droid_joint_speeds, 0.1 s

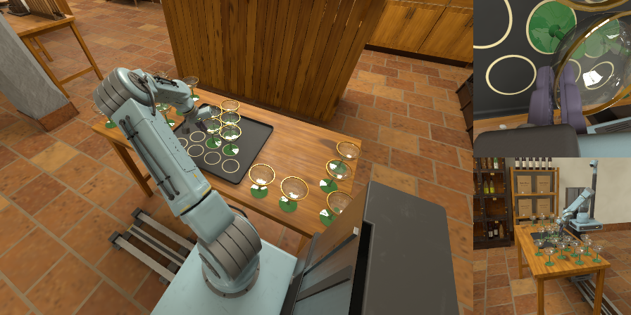R joints 15 55 -43 89 -1 61 -11, 437 -409 98, -33 -20 -92, -80 -46 38, 6. Torso joints 463. Base. Camera -23 117 706, 31 -57 -76, -88 -48 0

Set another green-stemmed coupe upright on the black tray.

[0.01, -0.01, 0.02, 0.01, 0.02, -0.01, -0.01, 0.63, -0.001, 0.000, 0.000, 0.00]
